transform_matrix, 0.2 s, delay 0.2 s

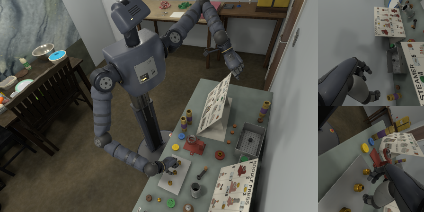R 446 -147 869, 36 19 -91, -47 88 0, 37, tips 15 21 124, 24 73 125, 6 72 125, -10 40 66, -22 39 60. L 399 400 1241, 22 36 -91, -85 53 0, 32, tips 15 -15 124, 15 -79 126, 6 -43 74, -10 -41 66, -22 -39 59. Base. Camera 850 -358 1963, -59 31 -74, 60 78 -15
right matrix: -0.806 -0.469 0.361 0.446 -0.429 0.883 0.191 -0.147 -0.408 -0.001 -0.913 0.869; gripper: 0.037; thumb: 0.015 0.021 0.124; index: 0.024 0.073 0.125; middle: 0.006 0.072 0.125; ring: -0.010 0.040 0.066; little: -0.022 0.039 0.060
left matrix: -0.478 -0.849 0.223 0.399 -0.771 0.528 0.356 0.400 -0.420 -0.002 -0.908 1.241; gripper: 0.032; thumb: 0.015 -0.015 0.124; index: 0.015 -0.079 0.126; middle: 0.006 -0.043 0.074; ring: -0.010 -0.041 0.066; little: -0.022 -0.039 0.059
base: 0.000 0.000 0.000

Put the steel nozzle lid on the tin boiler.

right matrix: -0.807 -0.468 0.360 0.446 -0.428 0.884 0.190 -0.147 -0.407 -0.001 -0.914 0.849; gripper: 0.025; thumb: 0.016 0.027 0.123; index: 0.024 0.070 0.125; middle: 0.006 0.070 0.125; ring: -0.010 0.040 0.065; little: -0.021 0.039 0.060
left matrix: -0.478 -0.849 0.223 0.399 -0.771 0.528 0.356 0.399 -0.420 -0.002 -0.908 1.241; gripper: 0.031; thumb: 0.016 -0.015 0.124; middle: 0.006 -0.043 0.073; little: -0.022 -0.039 0.060
